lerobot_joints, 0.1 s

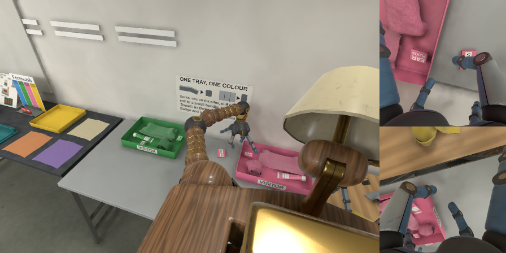R joints 58 94 -95 123 91 -83 -56, 572 -247 996, 0 0 -100, -50 86 0, 46, tips 0 -33 179, 146 0 158, 0 33 179, -146 0 157. L joints 28 88 -100 59 94 -80 3, 872 241 922, 0 -1 -100, -89 46 -1, 68, tips 0 44 179, 146 0 157, 0 -44 179, -144 0 159. Torso joints 317. Base. Camera -303 141 1908, 75 28 -60, 35 -94 -1
{"right_j1.pos": 58.3, "right_j2.pos": 94.4, "right_j3.pos": -94.5, "right_j4.pos": 122.9, "right_j5.pos": 90.9, "right_j6.pos": -83.5, "right_j7.pos": -55.9, "right_grip.pos": 24, "right_thumb_x.pos": 0.0, "right_thumb_y.pos": -33.0, "right_thumb_z.pos": 178.6, "right_index_x.pos": 145.7, "right_index_y.pos": -0.2, "right_index_z.pos": 157.9, "right_middle_x.pos": 0.3, "right_middle_y.pos": 32.7, "right_middle_z.pos": 179.0, "right_ring_x.pos": -146.1, "right_ring_y.pos": 0.0, "right_ring_z.pos": 157.4, "left_j1.pos": 28.2, "left_j2.pos": 88.5, "left_j3.pos": -100.3, "left_j4.pos": 59.1, "left_j5.pos": 94.2, "left_j6.pos": -79.6, "left_j7.pos": 3.4, "left_grip.pos": 35, "left_thumb_x.pos": 0.0, "left_thumb_y.pos": 43.9, "left_thumb_z.pos": 179.0, "left_index_x.pos": 146.3, "left_index_y.pos": 0.0, "left_index_z.pos": 157.2, "left_middle_x.pos": -0.1, "left_middle_y.pos": -43.6, "left_middle_z.pos": 178.9, "left_ring_x.pos": -144.3, "left_ring_y.pos": -0.4, "left_ring_z.pos": 159.2, "t1.pos": 316.8, "forward.pos": 0.0, "left.pos": 0.0, "turn_left.pos": 0.0}

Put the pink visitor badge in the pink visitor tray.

{"right_j1.pos": 58.3, "right_j2.pos": 94.6, "right_j3.pos": -94.3, "right_j4.pos": 122.9, "right_j5.pos": 91.2, "right_j6.pos": -83.6, "right_j7.pos": -55.9, "right_grip.pos": 24, "right_thumb_x.pos": 0.0, "right_thumb_y.pos": -32.9, "right_thumb_z.pos": 178.5, "right_index_x.pos": 146.1, "right_index_y.pos": -0.2, "right_index_z.pos": 157.7, "right_middle_x.pos": 0.3, "right_middle_y.pos": 32.5, "right_middle_z.pos": 178.9, "right_ring_x.pos": -146.4, "right_ring_y.pos": 0.0, "right_ring_z.pos": 157.7, "left_j1.pos": 29.8, "left_j2.pos": 89.1, "left_j3.pos": -101.2, "left_j4.pos": 59.9, "left_j5.pos": 95.1, "left_j6.pos": -79.2, "left_j7.pos": -4.6, "left_grip.pos": 35, "left_thumb_x.pos": 0.0, "left_thumb_y.pos": 43.5, "left_thumb_z.pos": 179.0, "left_index_x.pos": 146.7, "left_index_y.pos": 0.0, "left_index_z.pos": 157.4, "left_middle_x.pos": -0.1, "left_middle_y.pos": -43.2, "left_middle_z.pos": 178.9, "left_ring_x.pos": -146.4, "left_ring_y.pos": -0.4, "left_ring_z.pos": 157.8, "t1.pos": 314.1, "forward.pos": 0.0, "left.pos": -0.1, "turn_left.pos": 0.0}
